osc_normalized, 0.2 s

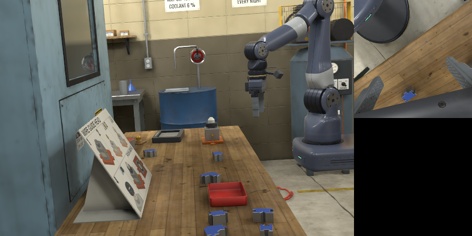R 340 146 211, 0 1 -100, 33 94 1, 110. Base. Camera 616 1796 476, 2 -99 -16, -100 -1 -7

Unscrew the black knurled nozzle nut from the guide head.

[0.078, -0.275, -0.010, 0.000, 0.001, -0.348, -1.00, 0.000, 0.000, 0.000]
